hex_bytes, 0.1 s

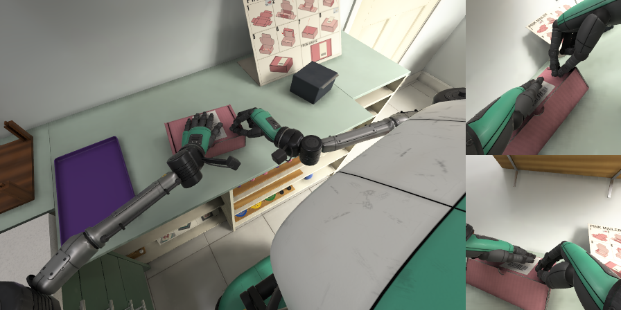R -4 489 419, -73 63 26, -28 -62 73, 0, tips 15 45 123, 24 51 125, 6 53 125, -10 41 61, -21 40 56. L -93 542 392, 1 94 33, -2 33 -94, 29, tips 56 -104 74, 27 -144 97, 4 -152 104, -17 -145 97, -39 -122 86. Base. Camera 1464, -2 83 56, 100 3 0

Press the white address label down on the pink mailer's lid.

800800800800800800FFF80080080080080080080080080080080080080080080080180E7FC800800800B3D8008008008008008008008008008008008007F47F37F4800800800
